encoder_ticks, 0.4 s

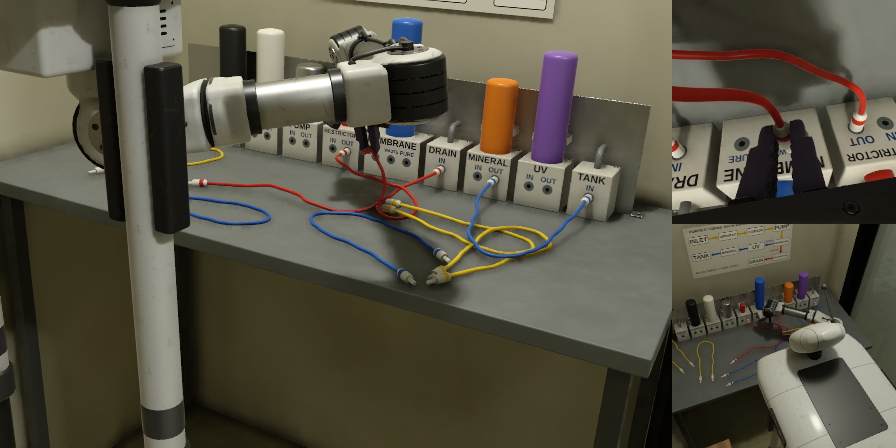R joints 60 99 -90 108 78 -65 45, 826 -40 79, 49 6 -87, -12 99 0, 12. Torso joints 590. Base. Camera -470 -717 479, 81 46 -36, 51 -86 4
2736,3170,1025,3273,2933,1303,2559,12,590,0,0,2048

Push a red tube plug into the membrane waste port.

2710,3151,980,3229,2877,1315,2629,0,591,0,0,2048
